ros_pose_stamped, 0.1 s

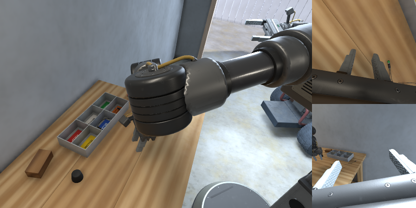R 465 -18 366, 45 89 -7, 88 -43 22, 110. L 267 587 85, 1 22 -98, 100 -6 -1, 38. Camera -147 774 673, 65 -38 -66, -43 -90 10
right_pose: {position: {x: 0.4649, y: -0.0175, z: 0.3659}, orientation: {x: -0.578, y: -0.448, z: -0.617, w: 0.290}}
right_gripper: {position: 0.1100}
left_pose: {position: {x: 0.2674, y: 0.5865, z: 0.0847}, orientation: {x: -0.725, y: -0.680, z: -0.076, w: 0.077}}
left_gripper: {position: 0.0379}

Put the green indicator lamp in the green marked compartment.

right_pose: {position: {x: 0.4642, y: -0.0171, z: 0.3662}, orientation: {x: -0.578, y: -0.448, z: -0.617, w: 0.290}}
left_pose: {position: {x: 0.2659, y: 0.5643, z: 0.0846}, orientation: {x: -0.718, y: -0.689, z: -0.058, w: 0.077}}
